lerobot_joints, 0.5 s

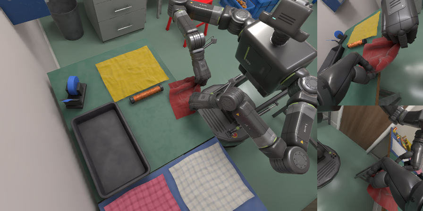R joints 101 53 -76 130 102 -63 -15, 382 -81 808, 1 0 -100, -1 100 0, 0, tips 16 45 122, 24 49 125, 6 53 127, -10 43 56, -22 42 51. L joints 100 38 -71 116 79 -71 21, 495 35 829, 0 0 -100, -55 84 0, 0, tips 18 -36 125, 21 -50 126, 7 -45 124, -10 -43 56, -22 -42 51. Torso joints 111. Base. Camera 892 291 1644, -27 -37 -89, -87 48 7
{"right_j1.pos": 101.4, "right_j2.pos": 52.6, "right_j3.pos": -76.1, "right_j4.pos": 129.7, "right_j5.pos": 102.0, "right_j6.pos": -63.4, "right_j7.pos": -14.9, "right_grip.pos": 0, "right_thumb_x.pos": 16.2, "right_thumb_y.pos": 45.5, "right_thumb_z.pos": 122.3, "right_index_x.pos": 24.2, "right_index_y.pos": 48.6, "right_index_z.pos": 125.1, "right_middle_x.pos": 5.6, "right_middle_y.pos": 53.3, "right_middle_z.pos": 126.6, "right_ring_x.pos": -10.2, "right_ring_y.pos": 42.9, "right_ring_z.pos": 56.0, "right_little_x.pos": -21.8, "right_little_y.pos": 41.6, "right_little_z.pos": 50.9, "left_j1.pos": 100.1, "left_j2.pos": 38.0, "left_j3.pos": -71.2, "left_j4.pos": 115.5, "left_j5.pos": 78.9, "left_j6.pos": -70.8, "left_j7.pos": 20.6, "left_grip.pos": 0, "left_thumb_x.pos": 18.2, "left_thumb_y.pos": -36.2, "left_thumb_z.pos": 124.6, "left_index_x.pos": 21.0, "left_index_y.pos": -50.3, "left_index_z.pos": 125.6, "left_middle_x.pos": 7.0, "left_middle_y.pos": -44.9, "left_middle_z.pos": 124.0, "left_ring_x.pos": -9.8, "left_ring_y.pos": -42.8, "left_ring_z.pos": 56.2, "left_little_x.pos": -21.6, "left_little_y.pos": -41.5, "left_little_z.pos": 51.3, "t1.pos": 110.5, "forward.pos": 0.0, "left.pos": 0.0, "turn_left.pos": 0.0}

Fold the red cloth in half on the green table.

{"right_j1.pos": 101.2, "right_j2.pos": 52.6, "right_j3.pos": -76.2, "right_j4.pos": 130.3, "right_j5.pos": 102.3, "right_j6.pos": -63.4, "right_j7.pos": -14.4, "right_grip.pos": 0, "right_thumb_x.pos": 18.9, "right_thumb_y.pos": 69.0, "right_thumb_z.pos": 109.9, "right_index_x.pos": 18.6, "right_index_y.pos": 33.2, "right_index_z.pos": 117.6, "right_middle_x.pos": 5.2, "right_middle_y.pos": 36.8, "right_middle_z.pos": 116.7, "right_ring_x.pos": -10.3, "right_ring_y.pos": 43.3, "right_ring_z.pos": 56.3, "right_little_x.pos": -21.4, "right_little_y.pos": 41.7, "right_little_z.pos": 50.9, "left_j1.pos": 100.0, "left_j2.pos": 38.0, "left_j3.pos": -71.2, "left_j4.pos": 115.4, "left_j5.pos": 78.8, "left_j6.pos": -70.7, "left_j7.pos": 20.5, "left_grip.pos": 0, "left_thumb_x.pos": 17.9, "left_thumb_y.pos": -58.4, "left_thumb_z.pos": 116.0, "left_index_x.pos": 19.8, "left_index_y.pos": -37.2, "left_index_z.pos": 120.4, "left_middle_x.pos": 4.6, "left_middle_y.pos": -37.8, "left_middle_z.pos": 120.1, "left_ring_x.pos": -9.8, "left_ring_y.pos": -43.0, "left_ring_z.pos": 55.9, "left_little_x.pos": -21.2, "left_little_y.pos": -41.5, "left_little_z.pos": 51.4, "t1.pos": 110.6, "forward.pos": -0.1, "left.pos": 0.0, "turn_left.pos": 0.0}
